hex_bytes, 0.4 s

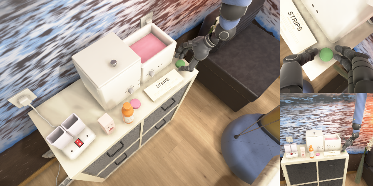R 222 771 566, -47 88 6, -5 -10 99, 49, tips 0 -36 177, 15 35 178, -15 35 178. Camera 802, 2 89 45, 100 -2 0

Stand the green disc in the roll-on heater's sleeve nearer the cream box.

7E27F283F800800800AD8800800800800800800800800800
